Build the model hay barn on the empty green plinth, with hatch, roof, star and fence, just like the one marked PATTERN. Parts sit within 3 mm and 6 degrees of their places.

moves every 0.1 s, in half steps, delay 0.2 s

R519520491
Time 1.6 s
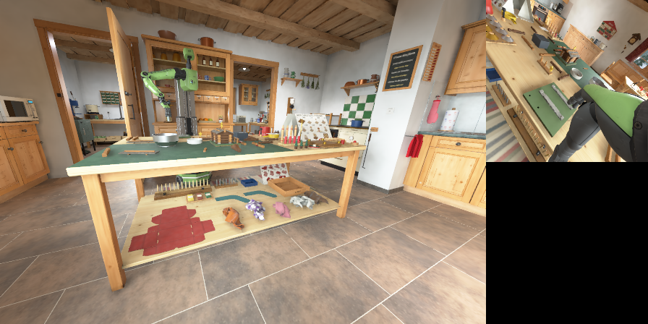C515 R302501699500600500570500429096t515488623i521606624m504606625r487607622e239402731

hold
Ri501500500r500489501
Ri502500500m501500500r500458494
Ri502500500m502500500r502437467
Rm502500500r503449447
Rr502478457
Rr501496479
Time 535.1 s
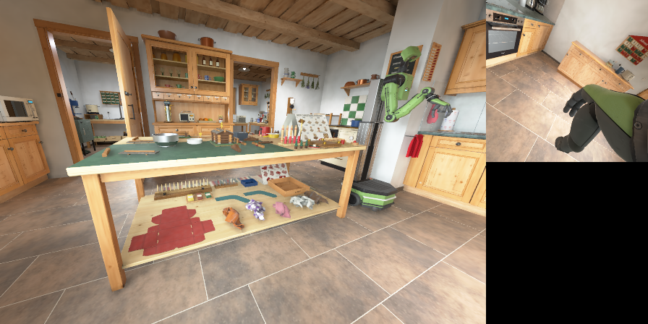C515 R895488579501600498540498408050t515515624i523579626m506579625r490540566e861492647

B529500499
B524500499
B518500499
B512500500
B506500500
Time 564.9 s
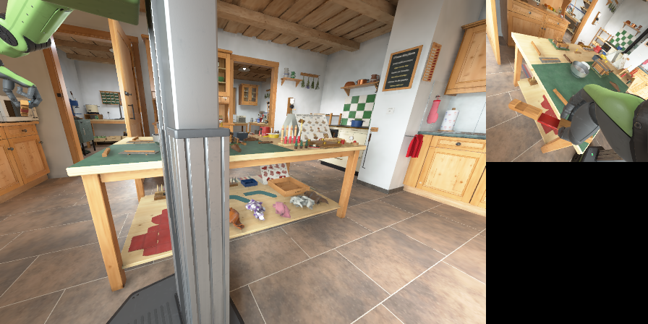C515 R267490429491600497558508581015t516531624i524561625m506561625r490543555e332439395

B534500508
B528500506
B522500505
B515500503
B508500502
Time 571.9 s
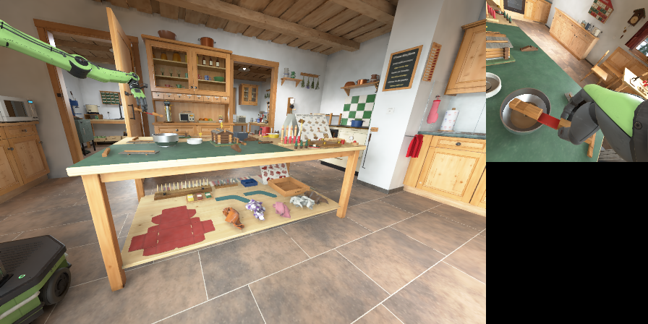C515 R331490542499599510566508425015t516531624i523561625m507561625r490543555e282439489

hold
B501500500
B505500499
B511500498
B518500498
B524500499
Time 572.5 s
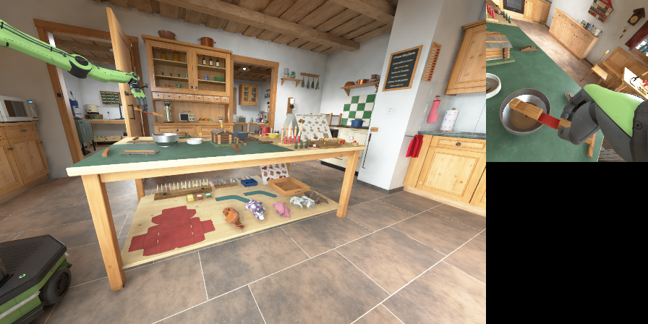C515 R331490542499599510566508425015t516531624i523561625m507561625r490543555e282439490

B530500499
B536500498
Rt501518494 B541500496
B546500495
B551500494
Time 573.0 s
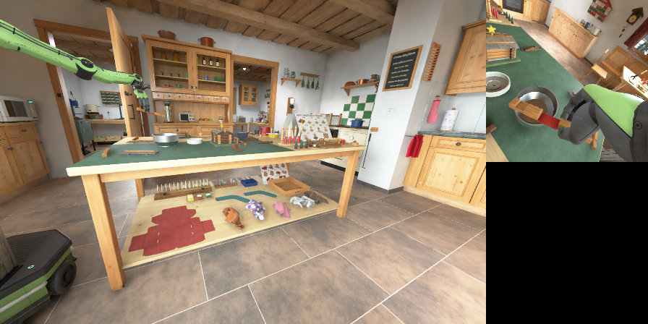C515 R328490556499599510564508424015t516531624i523561625m507561625r490543555e278439505

B556500492
B559500491
B563500490
B566500489
B570500488
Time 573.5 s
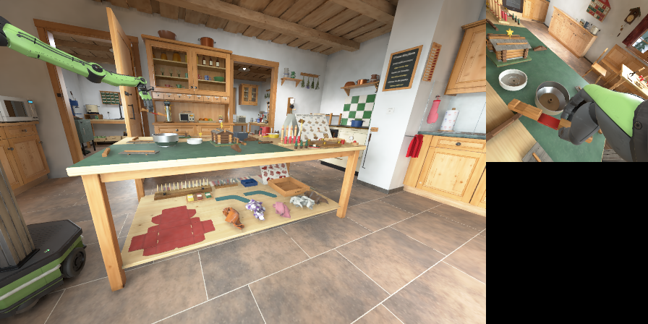C515 R323490578499599510562508422015t515531624i523561625m507561625r490543555e273439524

B572499488
B574499487
B576499488
B577499489
B577499488
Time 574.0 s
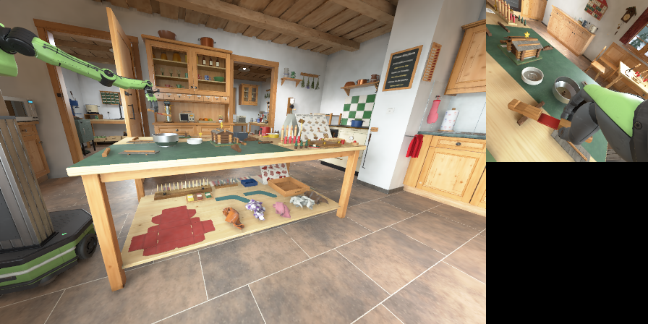C515 R319490607500599510559508420015t515531624i523561625m507561625r490543555e266439556

B576499488
B576499488
B575499488
B574499489
B572500489
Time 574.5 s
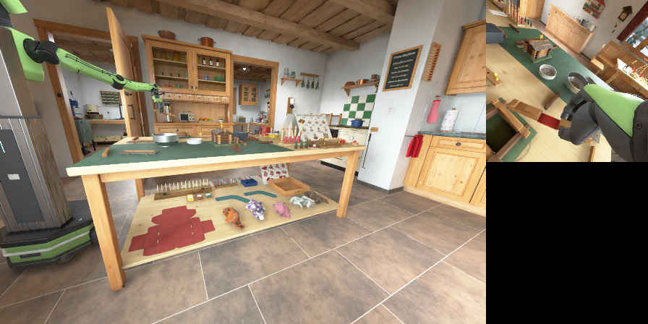C515 R315490640500599510555508417015t515531624i523561625m507561625r490543555e260439591

B569500490
B566499489
B563499488
B559499491
B555500493
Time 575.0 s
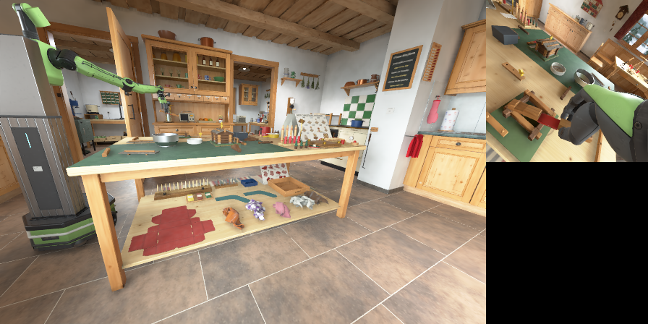C515 R312490670501600510552508415015t515531624i523561625m507561625r490543555e255439623

B549500493
B545500492
B540500492
B534500494
B528500495
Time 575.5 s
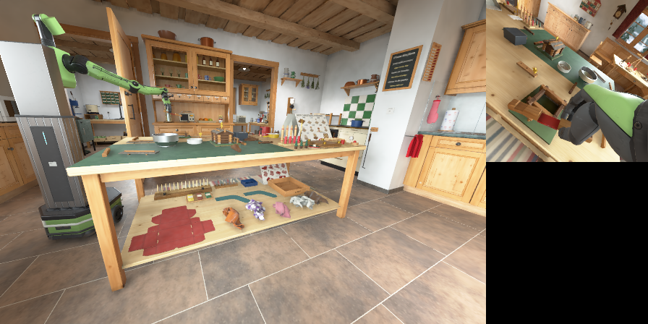C515 R311490692501600510550508413015t515531624i523561625m507561625r490543555e253439648

B522500496
B517500497
B511500498
Rt503518494i499489496m499493497
hold
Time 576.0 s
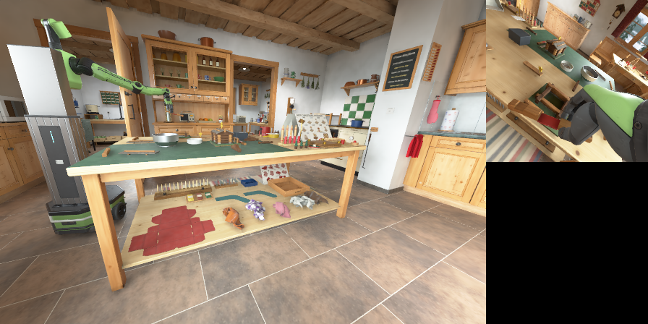C515 R311490702501600510548508413015t515531624i523561625m507561625r490543555e252439660

hold
hold
hold
hold
B500500495
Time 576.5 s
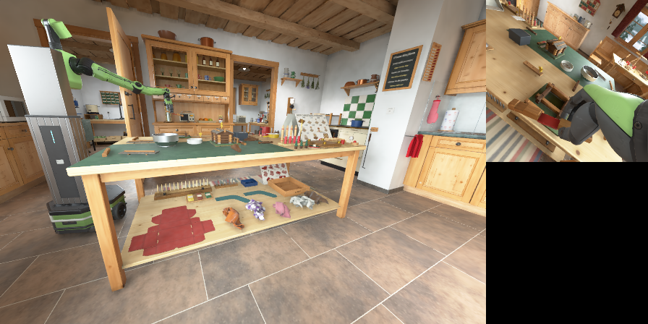C515 R311490702501599510548508413015t516531624i524561625m506561625r490543555e252439661

B500500481
R502498496 B500500463
B500500451
R504500495 B500500452
B500500465
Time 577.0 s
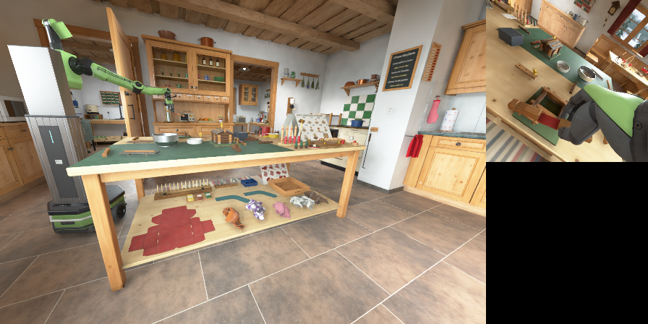C515 R321490687502600510540508409015t516531624i524561625m506561625r490543555e258439652

B500500484
R492498507
hold
hold
hold
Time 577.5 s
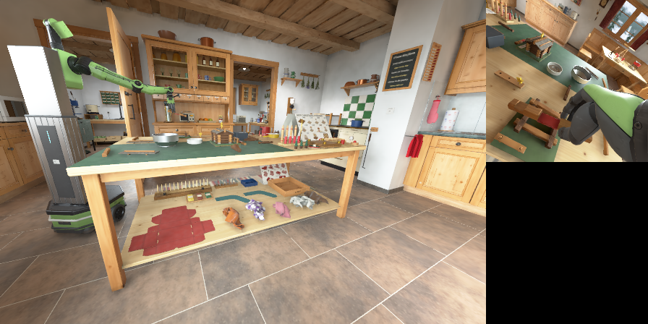C515 R327490677503599510534508406015t516531624i524561625m506561625r490543555e263439645

hold
R500504500
R497518501e500518500
R497536501e500536500
R500550500e499546502
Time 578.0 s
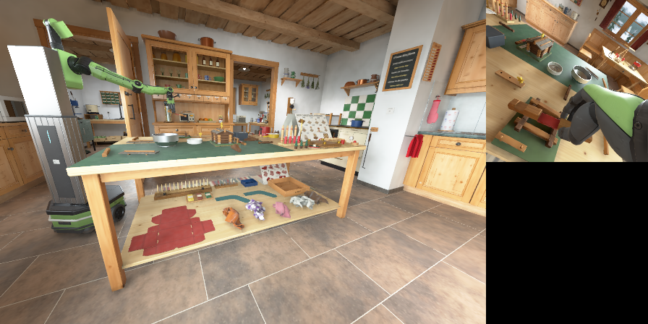C515 R327491677503599510534508406015t516531624i524561625m506561625r490543555e262439645

R502550501e499544502
R500546500e500544500
R498542499e500544500
R500534500e501542498
R500520500e503532499
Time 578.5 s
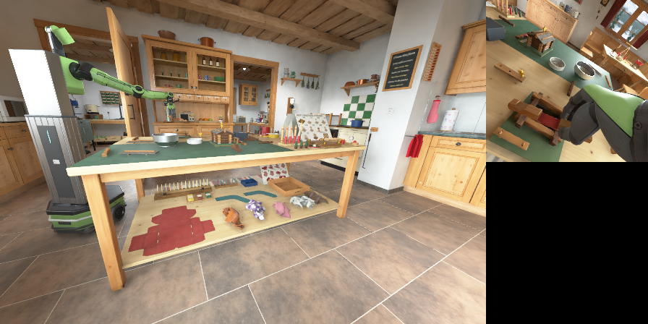C515 R327504677503599510535508406015t516531624i524561625m506561625r490543555e262452645

hold
hold
hold
hold
R500504500
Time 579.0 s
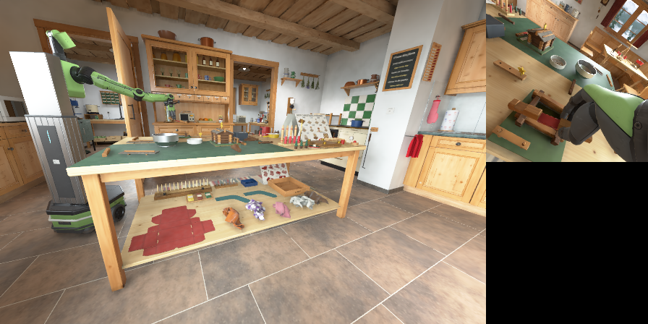C515 R327507677503599510534508406015t516531624i524561625m506561625r490543555e262456645

R500510500499500497500
R501522498499500493500
R502540496498500486500
R503556493497500481500
R502574490499498478500
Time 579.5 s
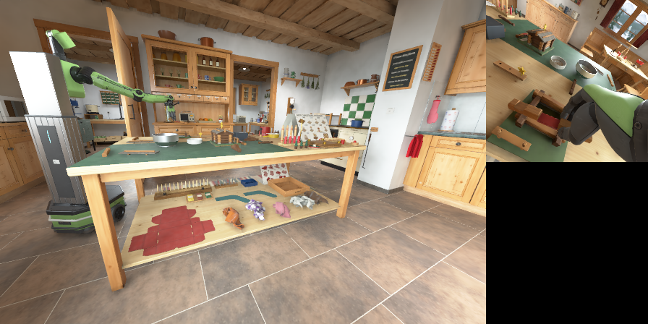C515 R327510677506599509535506406015t516531624i524561625m506561625r490543555e262457645

R499584487500498476500
R495578482501498478500
R495564482501498483500
R495544487501498487500
R495528491501498492500
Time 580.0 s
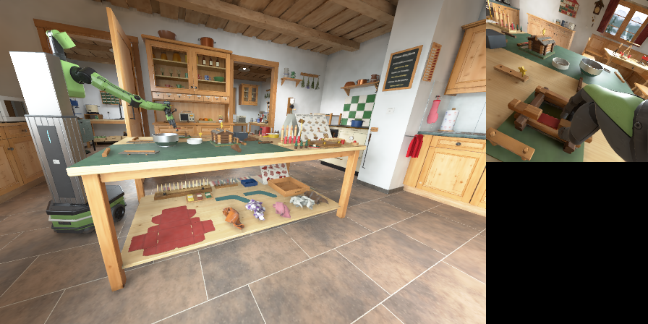C515 R328531673526596509537499407015t516531624i524561625m506561625r490543555e258472637

R497514497
hold
R500500500
hold
hold
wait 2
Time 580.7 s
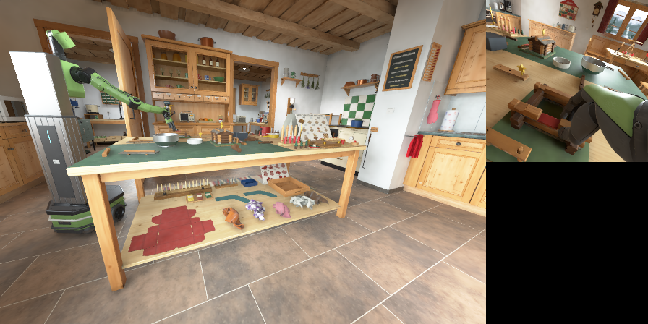C515 R327534671529595510538498407015t516531624i524561625m506561625r490543555e257475634

hold
R503504499502502501500
R505508498503504499500
hold
hold
R500500500500500500500
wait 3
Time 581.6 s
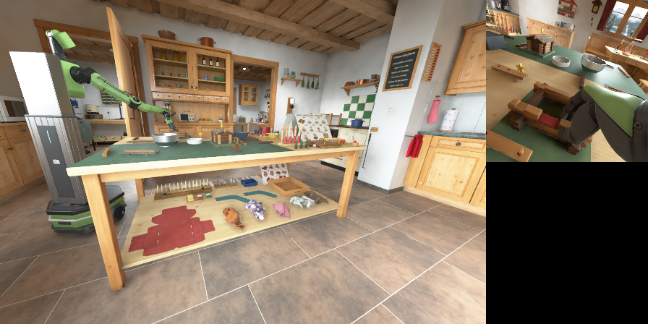C515 R328536671529595511536499407015t516531624i524561625m506561625r490543555e257474635

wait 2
R500504500
R500510500502500501500
R498512499
R498508499
R498504499
hold
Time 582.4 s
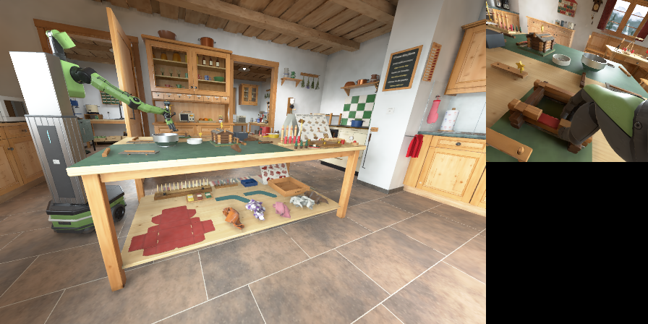C515 R328538671529595511536500407015t516531624i524560625m506561625r490543555e257475636

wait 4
Rt501509497i499494498m500496498
Rt499500500i500499500m500499500
Rt500499500i500502500m500502500
Rt500498500i500503500m500503500
Rt500497500i500504500m500504500
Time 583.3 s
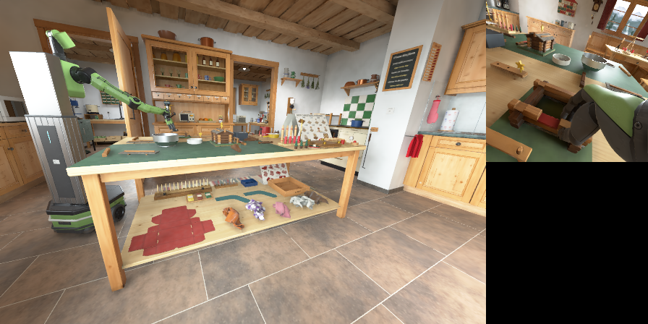C515 R328538671529595511536500407018t515529625i524561625m506562625r490543555e257475636

Rt500494500i500508500m500507500r500499503
Rt500495500m500506500r500498506
Rt500497500r500497507
Rr500498506
Rr500499505
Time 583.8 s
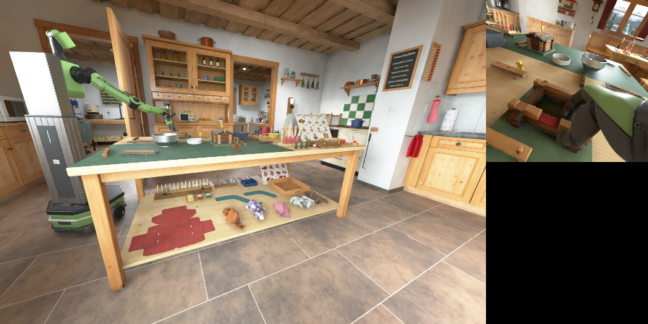C515 R328538671529595512536500407031t515523624i524570625m506569625r490541560e257475636

R500494500r500500503
R500484500498500499500
R500466500496502500500
R500452500494502499500
R499448502495502498500
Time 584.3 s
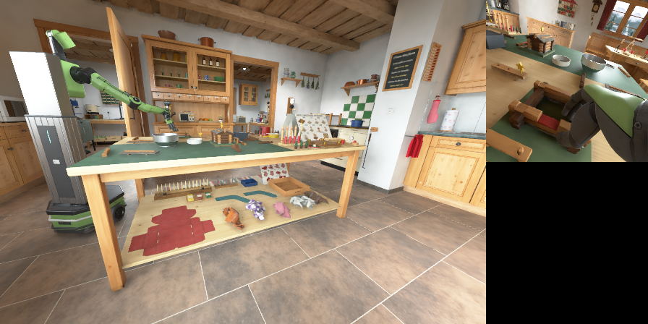C515 R328535671529595510536499407032t515523624i524570625m506570625r490540566e257474635

R500458500
R500472500
R500488500497500501500
hold
R500500500500500500500
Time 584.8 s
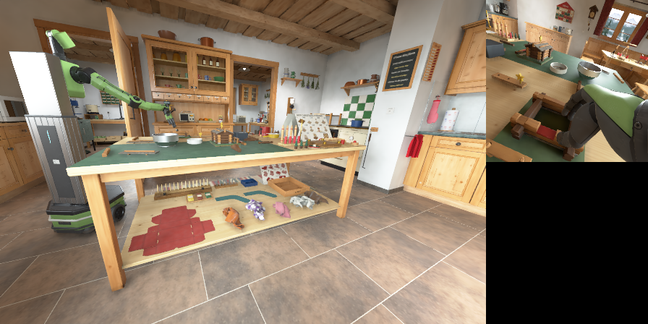C515 R328525671530595507535496406032t515523624i524570625m506570625r490540566e259473634

hold
R497500503500498500500t500492500i500508500m500509500
R494500508499494502500t500491500i500509500
R489502515498488505500
R484502526498482510500m500503500
R478500534497476512500
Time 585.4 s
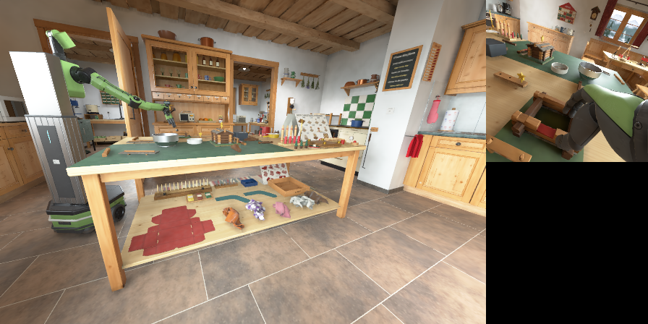C515 R327526673528596507539495408048t515515624i524579625m506578625r490540566e259473634

R473498541497470512500
R470498543495466511500
R469498545495466511500
R469496545494466513500
R467494544495466511500
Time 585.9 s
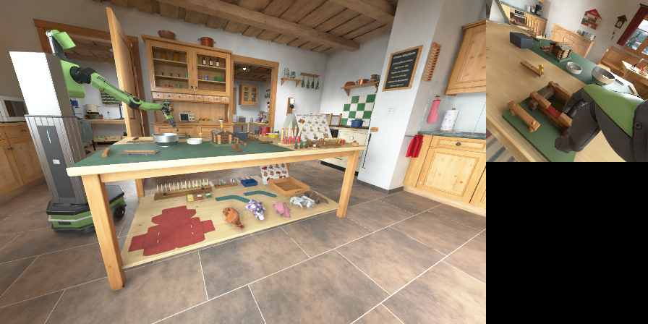C515 R320526683516598509562497422050t515514624i524579625m506579625r490540566e257475635

R467494544495464511500
R466494542493464510500
R466492542494464508500
R465492539495464506500
R465492539495464506500
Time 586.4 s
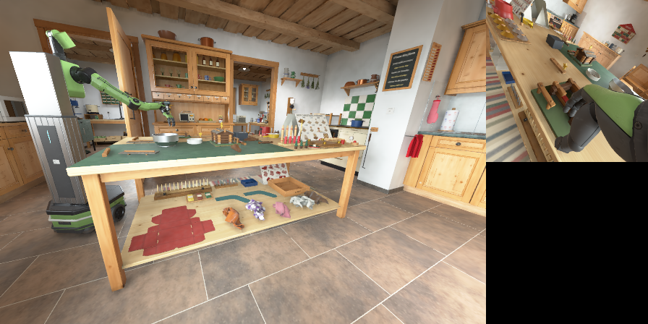C515 R310524694503600507584501446050t515514624i524579625m506579625r490540566e254477637

R463490538494466508500
R463488538495464506500
R464488536494464504500
R463488534494464504500
R464486532494464504500
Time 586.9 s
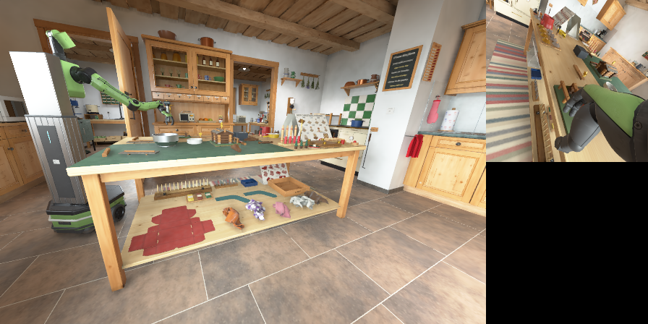C515 R302522702497600502596503472050t515514624i524579625m506579625r490540566e252478639

R464484532494464504500
R462484531495464502500
R462484531495464502500
R463484529494464499500
R463482529494464499500
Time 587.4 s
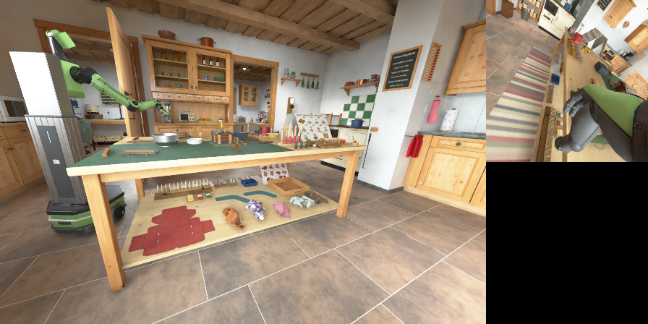C515 R292518710495600494600505505050t515514624i524579625m506579625r490540566e249480641

R464482527494464499500
R464480526495464498500
R463478525495464496500
R463478523495464496500
R463478523494464495500
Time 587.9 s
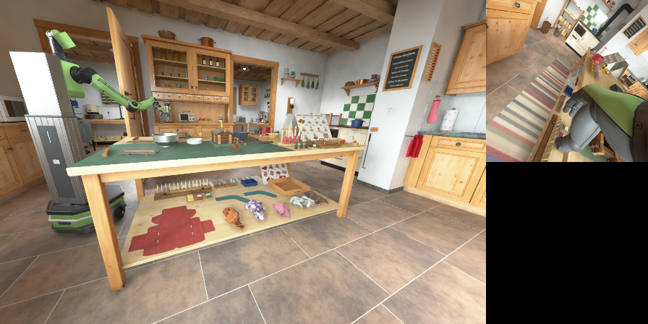C515 R282513717500599487592505539050t515514624i524579625m506579625r490540566e245482643

R463478523494464493500
R463476523494464493500
R464476521495464491500
R465474519495464491500
R466476518495466491500
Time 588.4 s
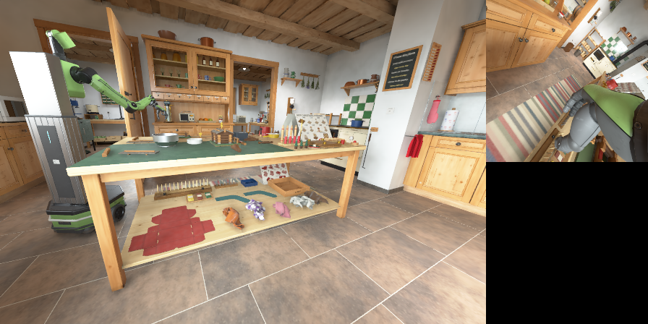C515 R273506723511598484574502567050t515514624i524579625m506579625r490540566e242483645

R466474518496466489500
R468474517496468489500
R472476514498472490500
R478482510499478493500
R484488506498484495500
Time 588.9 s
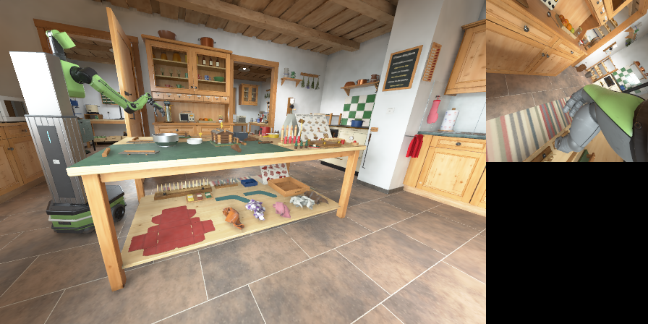C515 R266500727524596485553500585050t515514624i524579625m506579625r490540566e239484646

R492494503499492497500
hold
R499500502500500500500
hold
hold
B499500500
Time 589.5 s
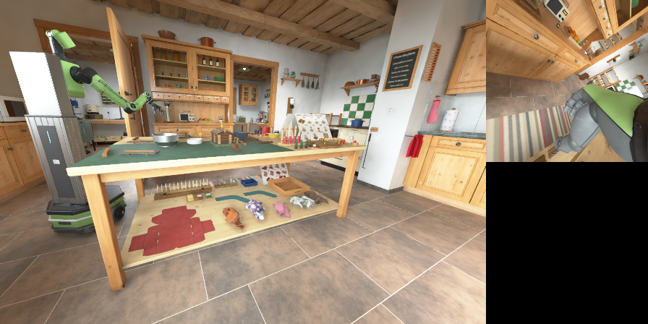C515 R264498728528595487545499589050t515514624i524579625m506579625r490540566e237485647

B496500501
B491500503
R499498497 B485500506
B480500508
B475500510
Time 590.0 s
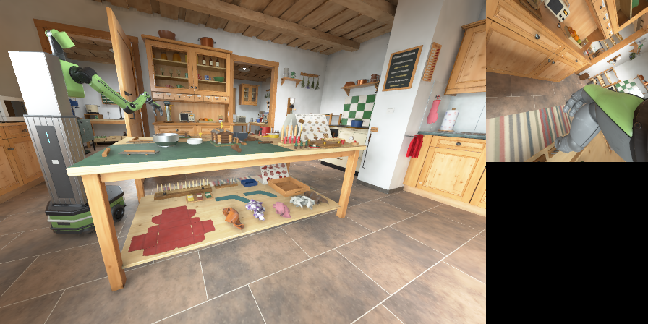C515 R263498726528595487544499590050t515514624i524579625m506579625r490540566e237485644

B470500511
B466500513
B461499515
B457499517
B452499517
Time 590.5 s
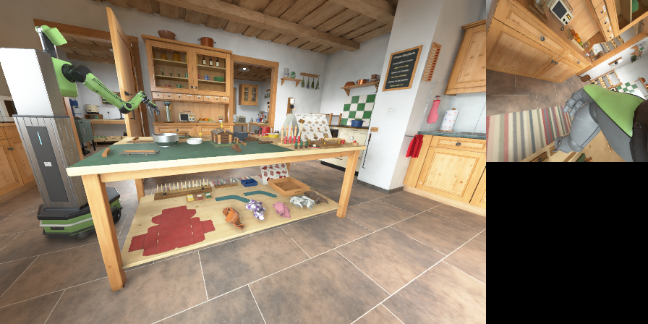C515 R257498714529595488540499592050t515514624i524579625m506579625r490540566e234485632

B448499518
B445499520
B441499521
B438499523
R498498499 B435498525
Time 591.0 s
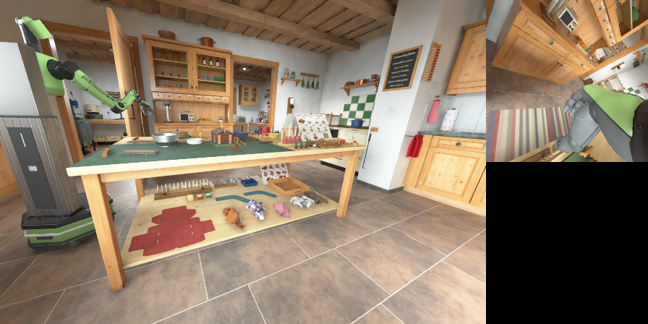C515 R248498693530595490534499594050t515514624i524579625m506579625r490540566e232485610

B432498526
B429498525
B428498525
B426498526
B424498527
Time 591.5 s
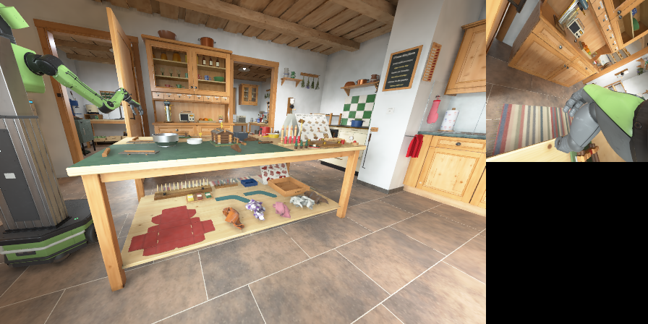C515 R239498669530595493526499597050t515514624i524579625m506579625r490540566e230485587

B424498528
B423498529
B422498528
B421498528
B422498529
